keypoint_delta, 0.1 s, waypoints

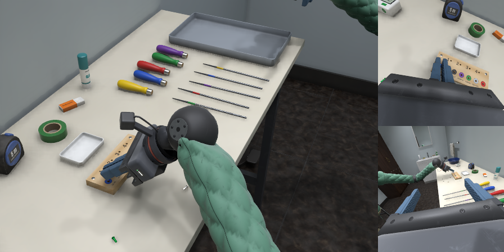R 242 424 1090, -50 7 -86, -87 -2 50, 110. L -147 603 633, -77 62 17, 22 1 98, 5. Camera 647, 1 61 79, 100 -1 0

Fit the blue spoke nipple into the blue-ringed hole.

R500500499500500500499500500 L498504500499500495501500504
